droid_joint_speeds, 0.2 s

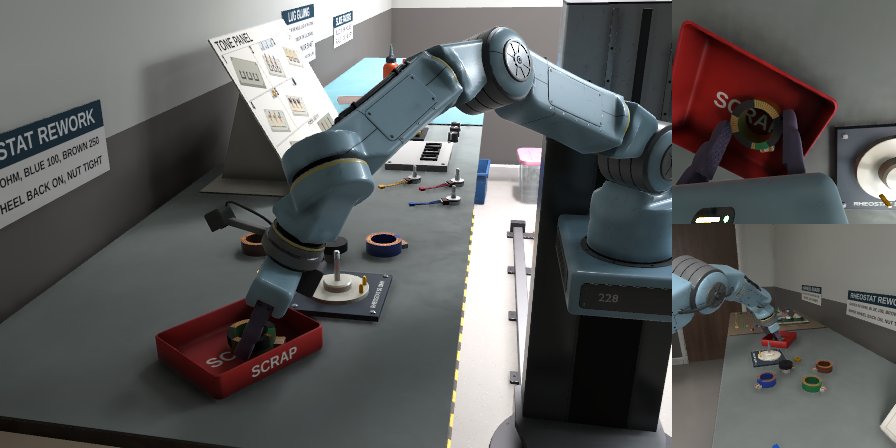R joints 48 60 26 52 -69 71 -131, 608 -502 23, 4 -44 -90, -100 -9 0, 61. Torso joints 429. Camera 1278 -254 405, -91 -21 -35, -22 98 -2

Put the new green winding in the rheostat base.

[0.06, -0.06, 0.19, -0.08, -0.17, 0.23, -0.13, 0.16, -0.001]
